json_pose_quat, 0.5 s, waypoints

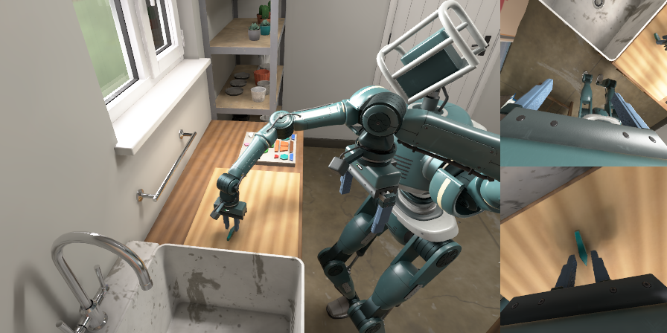R 586 -169 40, -1 -1 -100, 82 -57 0, 28. L 381 239 451, 0 0 -100, 0 -100 0, 110. Base. Camera 713 625 887, -20 -79 -58, -96 27 -3
{"right": {"position": [0.586, -0.169, 0.040], "rotation": [0.001, 0.887, 0.461, -0.004], "gripper": 0.028}, "left": {"position": [0.381, 0.239, 0.451], "rotation": [0.000, -1.000, 0.000, 0.000], "gripper": 0.110}, "base": [0.000, 0.000, 0.000]}

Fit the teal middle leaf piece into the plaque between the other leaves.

{"right": {"position": [0.586, -0.169, 0.028], "rotation": [0.000, 0.886, 0.464, -0.004]}}
